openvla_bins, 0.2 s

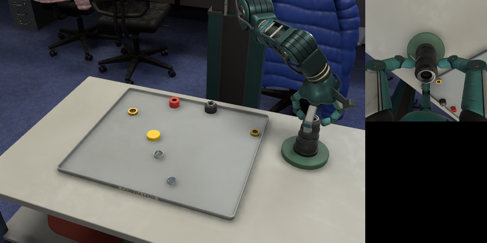R 345 10 1058, 1 80 60, -100 2 -2, 51, tips 0 -34 138, 29 17 139, -29 17 138. Base. Camera 755, -1 -80 -60

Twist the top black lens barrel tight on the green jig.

129 128 128 127 59 75 73 128 132 126 125 126 126 131 126 126 128 128 128
